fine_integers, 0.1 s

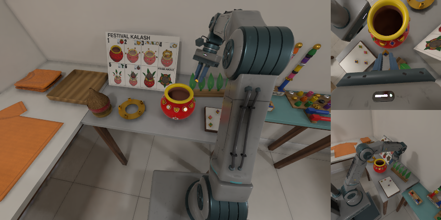R 528 31 167, -37 25 -90, 70 70 -9, 18. Base. Camera 0 155 557, 64 4 -77, 6 -100 0
52823,3128,16736,-10541,-24736,-1180,1786,0,0,0

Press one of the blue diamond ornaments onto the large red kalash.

53908,5461,16191,-8582,-25497,-2034,1203,5,2,-2
